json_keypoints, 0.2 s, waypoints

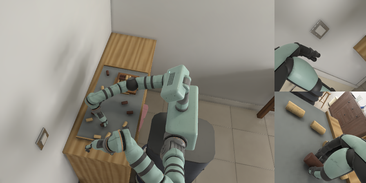R 512 4 34, 0 0 -100, -74 67 0, 17, tips 13 26 105, 18 56 105, 3 56 106. L 404 355 454, 0 0 -100, -100 0 0, 81, tips 13 10 103, 18 -89 104, 3 -90 105. Base. Camera 242 696 1367, 6 -60 -80, -98 -18 7
{"right": {"points": [511.9, 4.1, 154.5, 525.5, -8.2, 34.4, 497.7, 16.9, 34.5], "thumb": [13.0, 25.8, 104.7], "index": [17.6, 55.9, 105.2], "middle": [3.2, 55.7, 105.8]}, "left": {"points": [404.2, 354.4, 574.5, 354.0, 354.7, 454.5, 454.6, 354.6, 454.5], "thumb": [12.7, 10.4, 103.3], "index": [17.8, -89.1, 104.3], "middle": [3.4, -89.5, 105.2]}, "base": [0.0, 0.0, 0.000]}

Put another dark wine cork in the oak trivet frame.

{"right": {"points": [501.1, -39.8, 192.5, 505.0, -44.5, 72.0, 489.1, -26.9, 73.2], "thumb": [13.4, 34.9, 102.3], "index": [17.5, 51.2, 104.4], "middle": [3.4, 52.0, 104.3]}, "left": {"points": [404.0, 354.8, 574.4, 353.9, 354.9, 454.4, 454.5, 354.7, 454.5]}, "base": [0.0, 0.1, 0.000]}
